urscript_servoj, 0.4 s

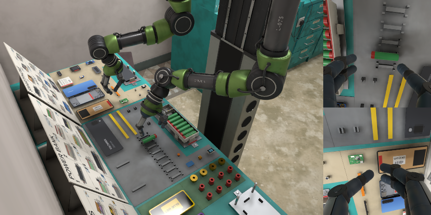R joints 18 -12 96 -11 -113 -20, 322 -314 892, 14 -1 -99, 99 1 14, 11, tips 0 -15 145, 12 14 146, -12 14 147. L joints -61 -12 89 -39 -63 -105, 289 -28 865, -1 0 -100, 100 1 -1, 76, tips 0 47 146, 12 -46 147, -12 -46 147. Torso joints 833. Base. Camera 695 623 1670, -42 -61 -67, -83 56 2
servoj([0.3124, -0.2137, 1.6685, -0.1912, -1.9750, -0.3493]) # right
rq_move(233) # right
set_thumb([0.000, -0.015, 0.145]) # right
set_index([0.012, 0.014, 0.146]) # right
set_middle([-0.012, 0.014, 0.147]) # right
servoj([-1.0614, -0.2060, 1.5599, -0.6803, -1.0926, -1.8245]) # left
rq_move(102) # left
set_thumb([0.000, 0.047, 0.146]) # left
set_index([0.012, -0.046, 0.147]) # left
set_middle([-0.012, -0.046, 0.147]) # left
set_torso([0.833])
set_base([0.000, 0.000, 0.0000])

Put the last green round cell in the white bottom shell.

set_middle([-0.012, 0.013, 0.146]) # right
servoj([-1.0053, -0.1868, 1.4969, -0.6990, -1.0224, -1.8347]) # left
rq_move(101) # left
set_index([0.012, -0.047, 0.147]) # left
set_base([0.000, 0.000, 0.0001])
